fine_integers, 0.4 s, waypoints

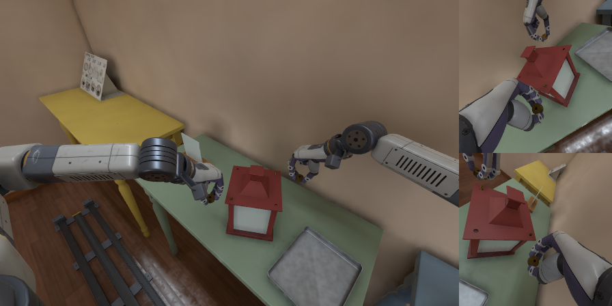R 618 -17 961, 0 0 -100, 42 91 0, 16, tips 14 32 124, 24 62 125, 6 63 124, -10 43 56, -22 42 51. L 442 211 961, 1 0 -100, -92 40 0, 16, tips 15 -31 124, 24 -61 125, 6 -63 125, -10 -43 56, -22 -42 51. Base. Camera 129 31 1406, 73 28 -62, 36 -93 0
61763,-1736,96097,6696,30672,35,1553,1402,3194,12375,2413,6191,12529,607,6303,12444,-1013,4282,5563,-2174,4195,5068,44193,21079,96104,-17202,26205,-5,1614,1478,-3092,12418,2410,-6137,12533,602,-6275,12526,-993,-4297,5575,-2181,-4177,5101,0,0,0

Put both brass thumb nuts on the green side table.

62125,-2668,86097,8668,30145,-74,14,1643,4723,11867,2238,5202,12215,652,5660,12138,-954,4144,5671,-2116,4147,5119,46832,25326,90104,-12802,28662,19,110,1783,-5401,11512,2207,-5081,12182,571,-5121,11968,-1005,-4274,5568,-2107,-4085,5099,25,91,-8
